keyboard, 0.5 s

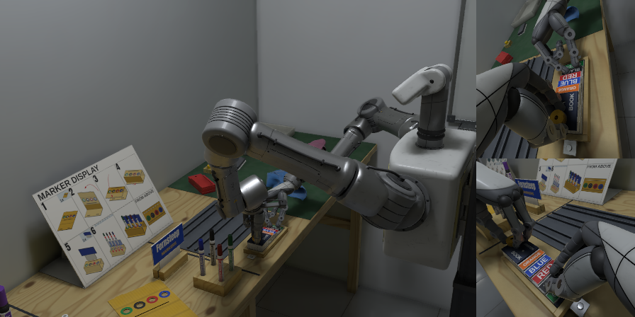R 85 881 1537, -3 74 -67, -100 0 4, 1, tips 16 38 134, 17 63 135, 7 47 80, -11 44 72. L 27 863 1432, 0 100 0, 2 0 -100, 18, tips 16 -32 134, 26 -65 134, 7 -67 135, -11 -43 68. Base. Camera 916, -1 39 92, 100 3 0

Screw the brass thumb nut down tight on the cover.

R> z2 thumb 0 1 -1 L> f1 s1 e44 x15 thumb -1 0 0 index 0 0 1 ring 0 -1 -5
